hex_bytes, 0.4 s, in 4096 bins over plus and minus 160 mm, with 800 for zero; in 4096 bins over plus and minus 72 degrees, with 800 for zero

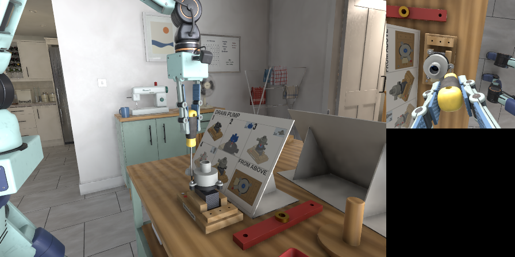R -12 104 573, -1 100 0, -68 -1 -74, 31. Base. Camera 374, -1 20 98, 100 4 0

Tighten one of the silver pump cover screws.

7F17ED82C7FA80031FD68800800800
